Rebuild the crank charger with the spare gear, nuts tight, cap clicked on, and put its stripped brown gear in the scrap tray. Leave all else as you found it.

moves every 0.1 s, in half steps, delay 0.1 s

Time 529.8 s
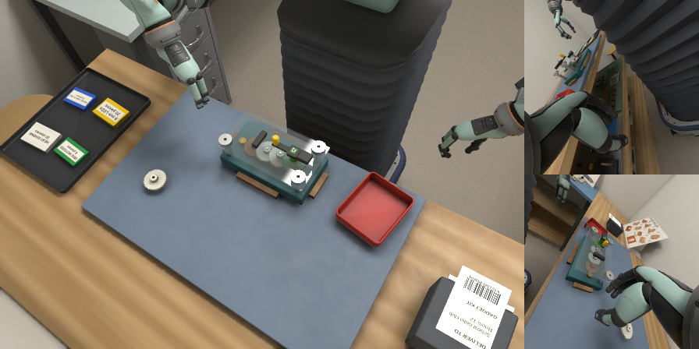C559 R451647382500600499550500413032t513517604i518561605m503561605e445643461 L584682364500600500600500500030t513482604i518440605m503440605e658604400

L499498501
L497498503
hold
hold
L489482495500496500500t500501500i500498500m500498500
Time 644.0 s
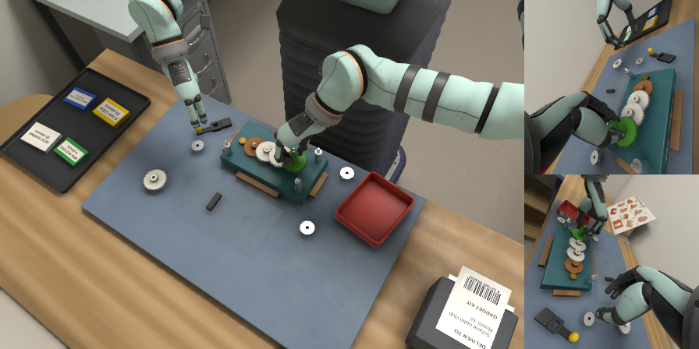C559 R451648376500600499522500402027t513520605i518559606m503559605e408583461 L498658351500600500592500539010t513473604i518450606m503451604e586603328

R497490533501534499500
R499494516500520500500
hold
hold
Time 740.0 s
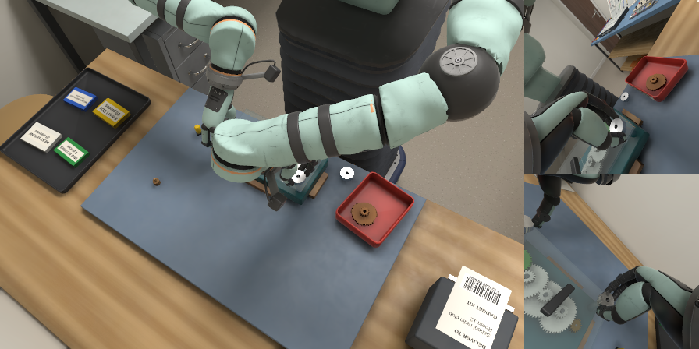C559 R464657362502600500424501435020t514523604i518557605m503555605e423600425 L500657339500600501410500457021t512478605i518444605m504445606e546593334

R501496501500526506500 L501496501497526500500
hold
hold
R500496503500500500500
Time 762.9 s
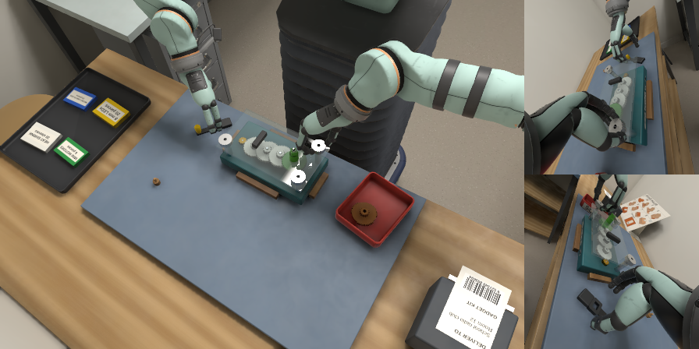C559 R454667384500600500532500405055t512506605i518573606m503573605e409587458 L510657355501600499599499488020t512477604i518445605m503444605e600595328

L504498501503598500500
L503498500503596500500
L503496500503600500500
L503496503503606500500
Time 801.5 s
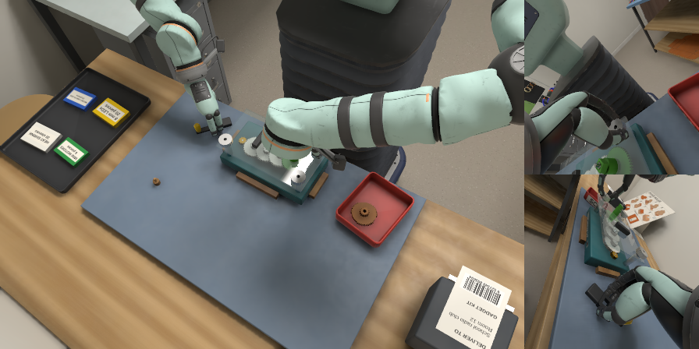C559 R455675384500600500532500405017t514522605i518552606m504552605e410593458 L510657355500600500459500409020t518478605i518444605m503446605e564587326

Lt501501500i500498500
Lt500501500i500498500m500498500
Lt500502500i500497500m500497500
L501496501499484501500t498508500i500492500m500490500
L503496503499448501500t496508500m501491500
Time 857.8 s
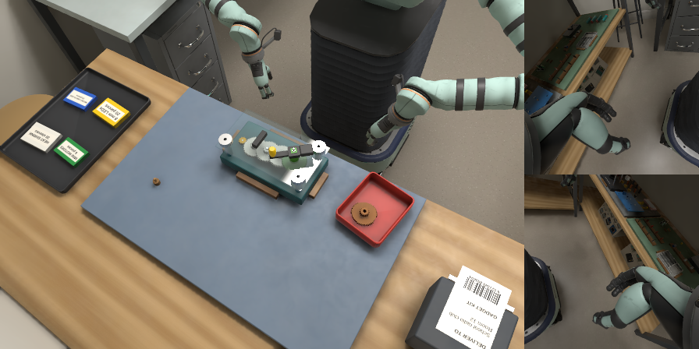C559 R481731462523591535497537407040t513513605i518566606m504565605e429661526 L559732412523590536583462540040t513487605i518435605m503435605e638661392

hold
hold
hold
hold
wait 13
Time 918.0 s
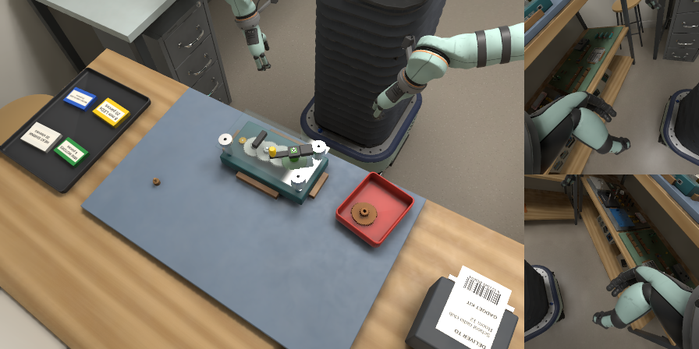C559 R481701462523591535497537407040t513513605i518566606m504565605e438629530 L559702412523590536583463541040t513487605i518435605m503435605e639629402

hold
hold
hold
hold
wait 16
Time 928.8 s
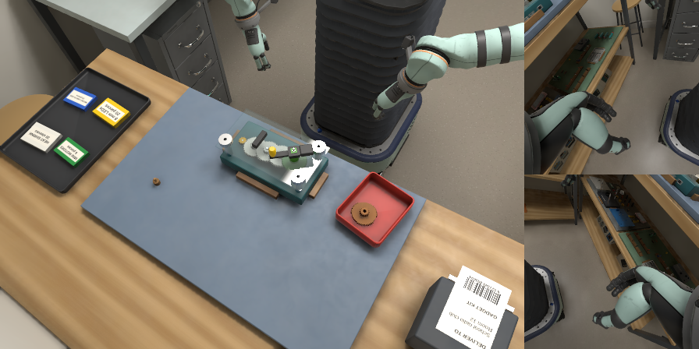C559 R481701462523591535497537407040t513513605i518566606m504565605e438629530 L559702412523590536583463541040t513487605i518435605m503435605e639629402

hold
hold
hold
hold
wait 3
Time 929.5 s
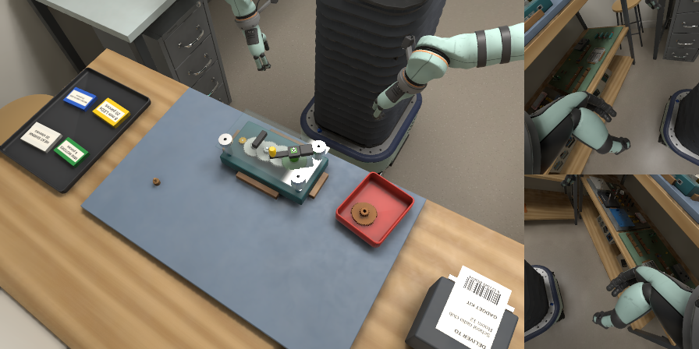C559 R481701462523591535497537407040t513513605i518566606m504565605e438629530 L559702412523590536583463541040t513487605i518435605m503435605e639629402

hold
hold
hold
hold
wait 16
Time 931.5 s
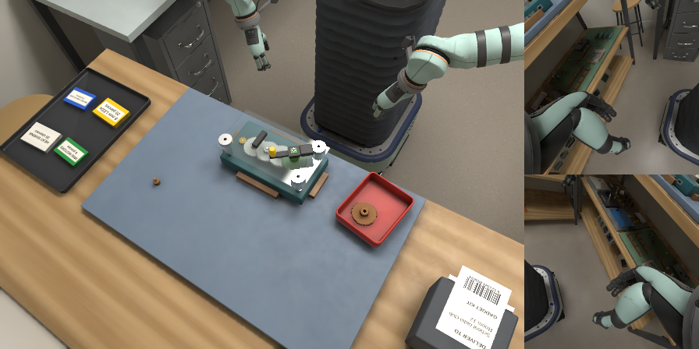C559 R481701462523591535497537407040t513513605i518566606m504565605e438629530 L559702412523590536583463541040t513487605i518435605m503435605e639629402

hold
hold
hold
hold
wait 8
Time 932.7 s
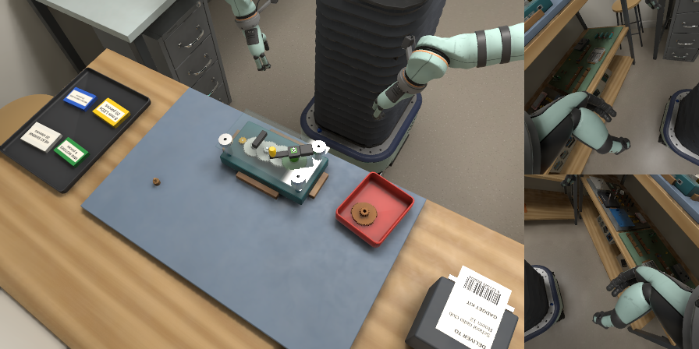C559 R481701462523591535497537407040t513513605i518566606m504565605e438629530 L559702412523590536583463541040t513487605i518435605m503435605e639629402

hold
hold
hold
hold
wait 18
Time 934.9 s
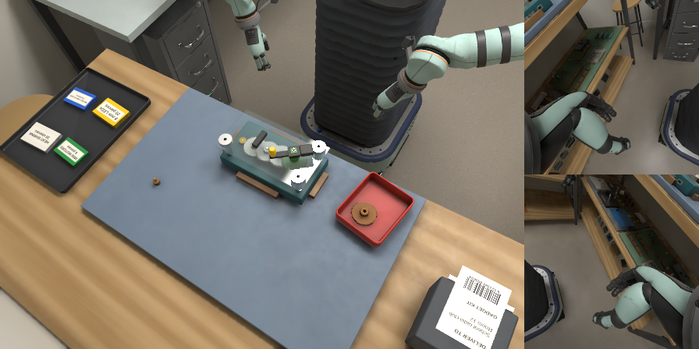C559 R481701462523591535497537407040t513513605i518566606m504565605e438629530 L559702412523590536583463541040t513487605i518435605m503435605e639629402

hold
hold
hold
hold
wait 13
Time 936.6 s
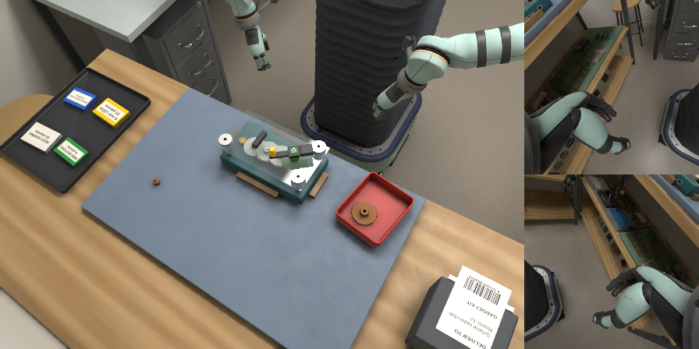C559 R481701462523591535497537407040t513513605i518566606m504565605e438629530 L559702412523590536583463541040t513487605i518435605m503435605e639629402

hold
hold
hold
hold
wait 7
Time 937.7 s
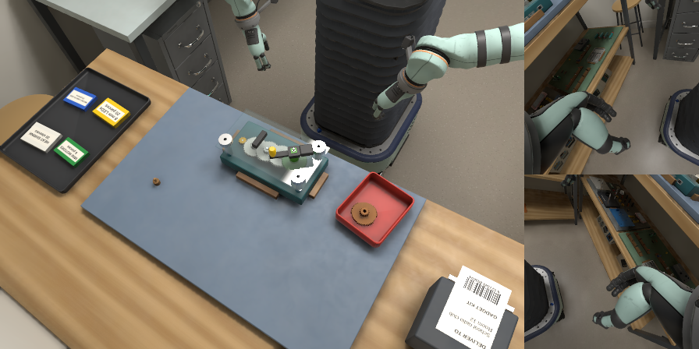C559 R481701462523591535497537407040t513513605i518566606m504565605e438629530 L559702412523590536583463541040t513487605i518435605m503435605e639629402

hold
hold
hold
hold
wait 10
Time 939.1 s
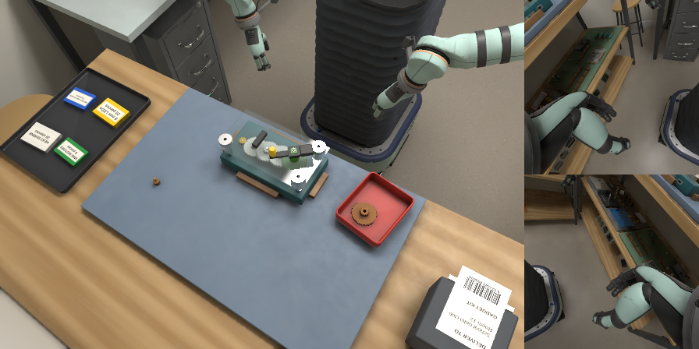C559 R481701462523591535497537407040t513513605i518566606m504565605e438629530 L559702412523590536583463541040t513487605i518435605m503435605e639629402

hold
hold
hold
hold
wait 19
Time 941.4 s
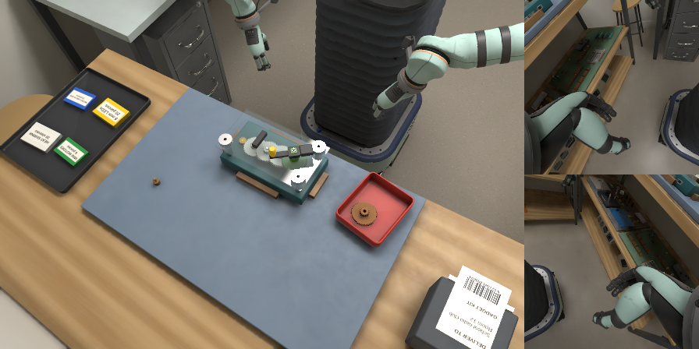C559 R481701462523591535497537407040t513513605i518566606m504565605e438629530 L559702412523590536583463541040t513487605i518435605m503435605e639629402

hold
hold
hold
hold
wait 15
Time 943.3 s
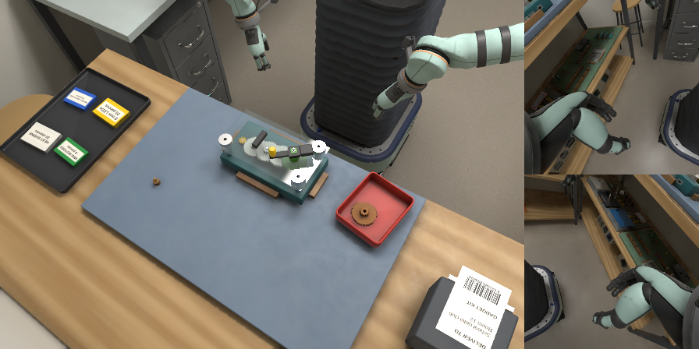C559 R481701462523591535497537407040t513513605i518566606m504565605e438629530 L559702412523590536583463541040t513487605i518435605m503435605e639629402

hold
hold
hold
hold
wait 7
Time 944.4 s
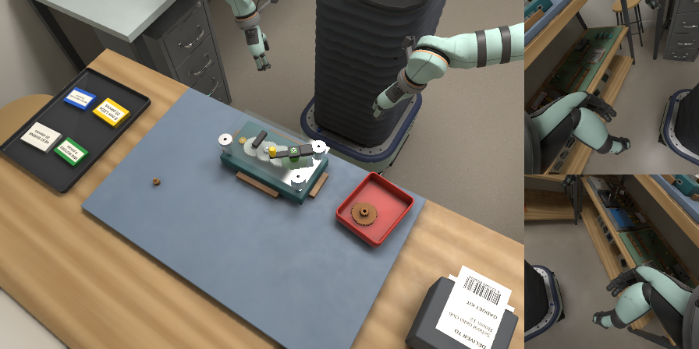C559 R481701462523591535497537407040t513513605i518566606m504565605e438629530 L559702412523590536583463541040t513487605i518435605m503435605e639629402

hold
hold
hold
hold
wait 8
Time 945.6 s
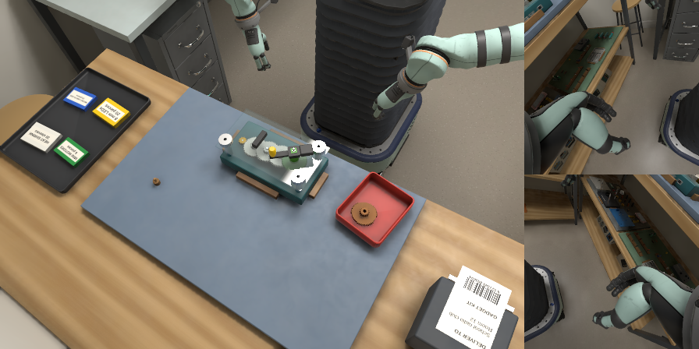C559 R481701462523591535497537407040t513513605i518566606m504565605e438629530 L559702412523590536583463541040t513487605i518435605m503435605e639629402

hold
hold
hold
hold
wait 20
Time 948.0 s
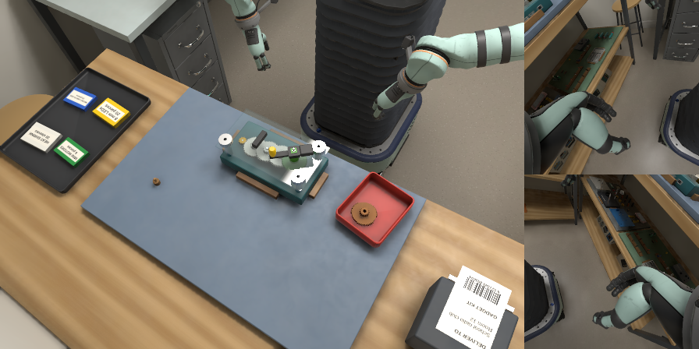C559 R481701462523591535497537407040t513513605i518566606m504565605e438629530 L559702412523590536583463541040t513487605i518435605m503435605e639629402

hold
hold
hold
hold
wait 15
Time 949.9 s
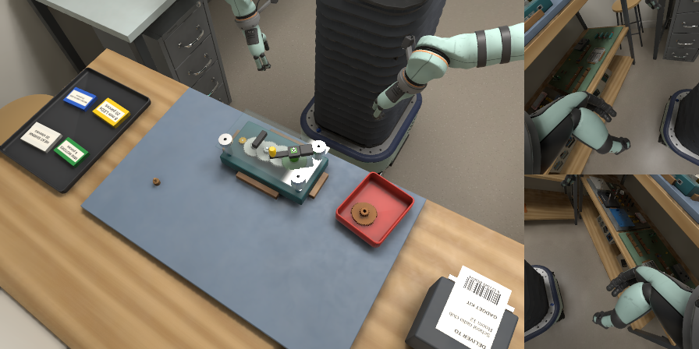C559 R481701462523591535497537407040t513513605i518566606m504565605e438629530 L559702412523590536583463541040t513487605i518435605m503435605e639629402

hold
hold
hold
hold
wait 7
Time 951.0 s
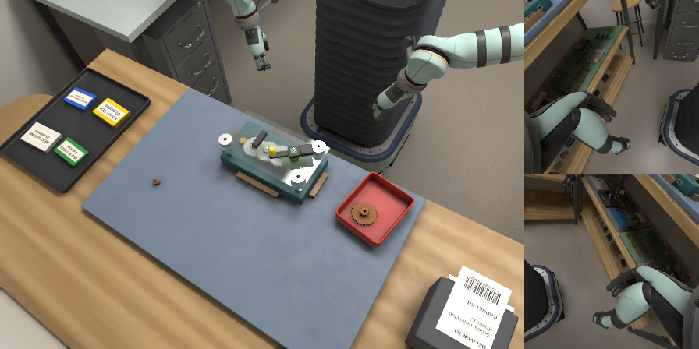C559 R481701462523591535497537407040t513513605i518566606m504565605e438629530 L559702412523590536583463541040t513487605i518435605m503435605e639629402

hold
hold
hold
hold
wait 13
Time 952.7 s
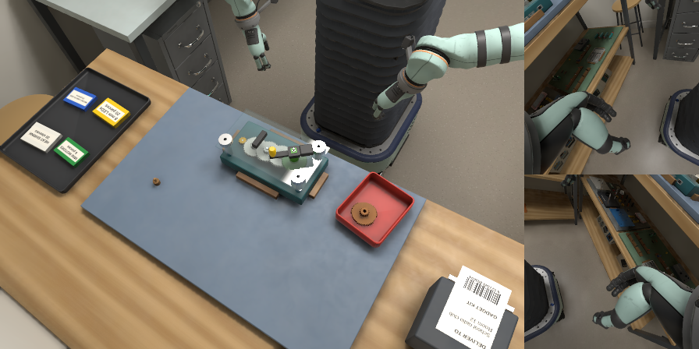C559 R481701462523591535497537407040t513513605i518566606m504565605e438629530 L559702412523590536583463541040t513487605i518435605m503435605e639629402

hold
hold
hold
hold
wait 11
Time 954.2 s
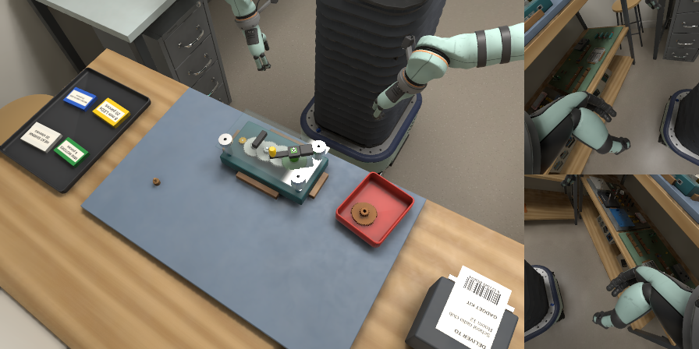C559 R481701462523591535497537407040t513513605i518566606m504565605e438629530 L559702412523590536583463541040t513487605i518435605m503435605e639629402

hold
hold
hold
hold
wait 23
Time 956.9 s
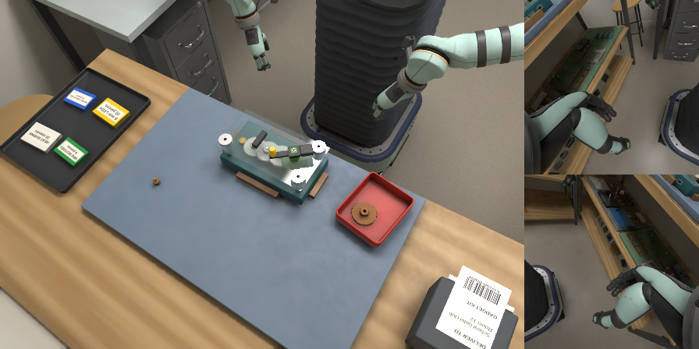C559 R481701462523591535497537407040t513513605i518566606m504565605e438629530 L559702412523590536583463541040t513487605i518435605m503435605e639629402

hold
hold
hold
hold
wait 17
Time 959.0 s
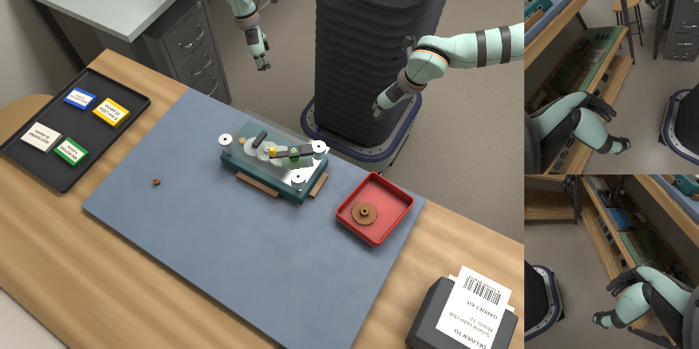C559 R481701462523591535497537407040t513513605i518566606m504565605e438629530 L559702412523590536583463541040t513487605i518435605m503435605e639629402

hold
hold
hold
hold
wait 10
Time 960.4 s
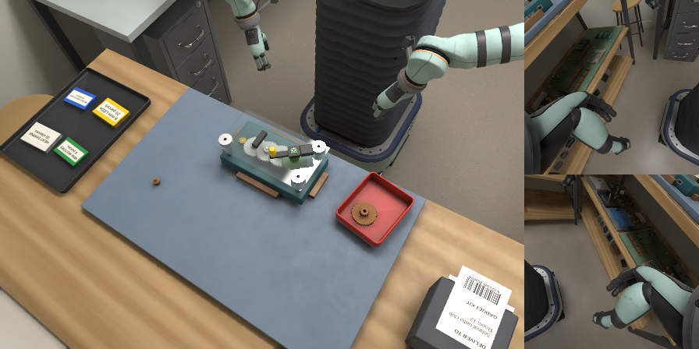C559 R481701462523591535497537407040t513513605i518566606m504565605e438629530 L559702412523590536583463541040t513487605i518435605m503435605e639629402

hold
hold
hold
hold
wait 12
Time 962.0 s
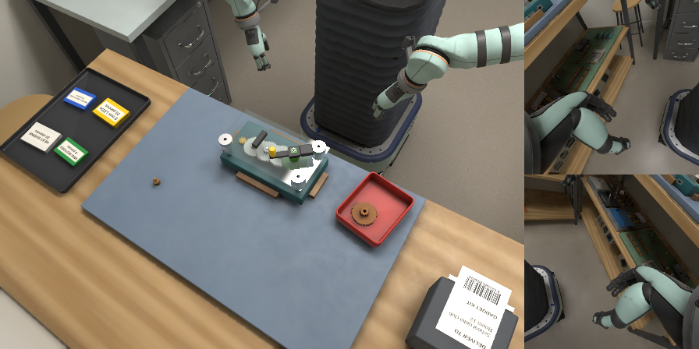C559 R481701462523591535497537407040t513513605i518566606m504565605e438629530 L559702412523590536583463541040t513487605i518435605m503435605e639629402

hold
hold
hold
hold
hold
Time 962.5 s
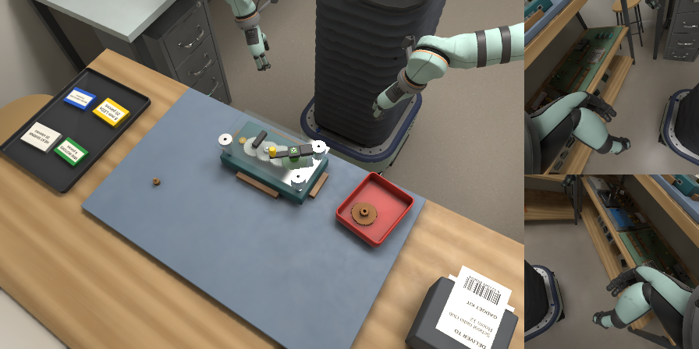C559 R481701462523591535497537407040t513513605i518566606m504565605e438629530 L559702412523590536583463541040t513487605i518435605m503435605e639629402

hold
hold
hold
hold
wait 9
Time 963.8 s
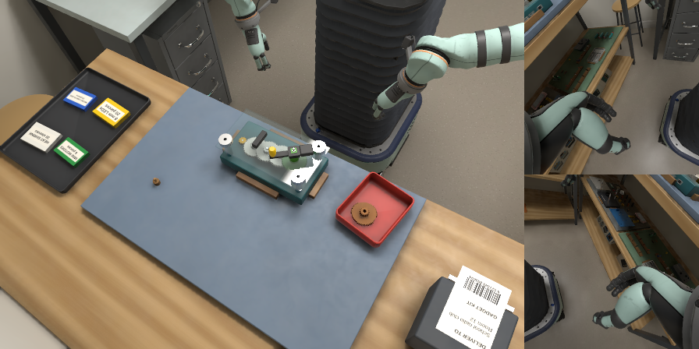C559 R481701462523591535497537407040t513513605i518566606m504565605e438629530 L559702412523590536583463541040t513487605i518435605m503435605e639629402

hold
hold
hold
hold
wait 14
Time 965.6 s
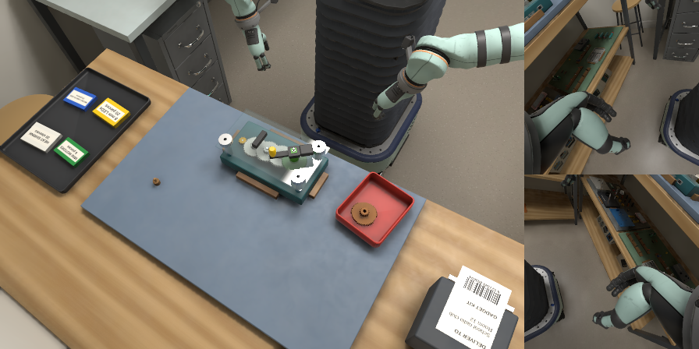C559 R481701462523591535497537407040t513513605i518566606m504565605e438629530 L559702412523590536583463541040t513487605i518435605m503435605e639629402

hold
hold
hold
hold
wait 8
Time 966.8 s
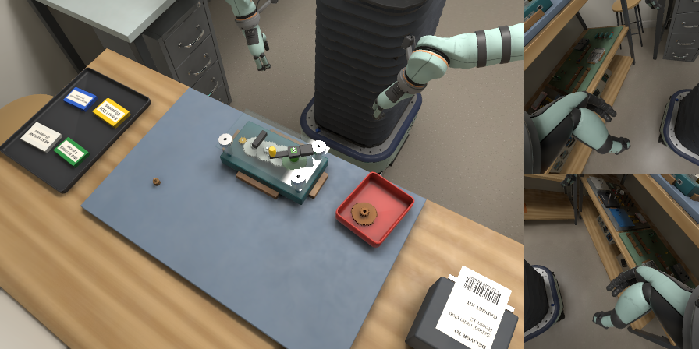C559 R481701462523591535497537407040t513513605i518566606m504565605e438629530 L559702412523590536583463541040t513487605i518435605m503435605e639629402

hold
hold
hold
hold
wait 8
